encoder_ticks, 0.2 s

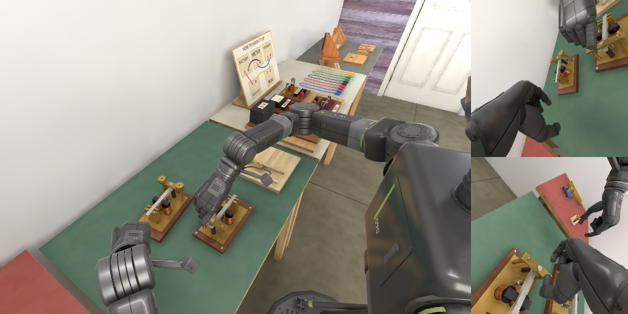R joints 72 39 -73 108 71 -59 -16, 469 -53 111, 26 -6 -96, 21 98 0, 15, tips 17 26 107, 17 68 108, 7 44 74, -10 40 64, -22 40 59. L joints 67 40 -56 96 70 -60 -21, 571 130 162, 33 2 -94, -45 88 -14, 25, tips 15 -19 124, 15 -74 125, 6 -44 75, -10 -40 66, -21 -39 60. Torso joints 318. Base. Camera 268 327 713, 23 -71 -66, -95 -32 0
2864,2490,1216,3279,2858,1371,1864,15,17,26,107,17,68,108,7,44,74,-10,40,64,-22,40,59,2805,2509,1408,3136,2841,1367,1810,25,15,-19,124,15,-74,125,6,-44,75,-10,-40,66,-21,-39,60,318,0,0,2048

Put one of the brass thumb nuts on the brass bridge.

2877,2488,1224,3281,2872,1357,1867,15,17,25,107,17,68,108,7,44,74,-10,40,66,-21,39,60,2805,2509,1408,3136,2841,1367,1809,25,15,-19,124,15,-74,125,7,-43,74,-10,-40,66,-21,-39,60,318,0,0,2048
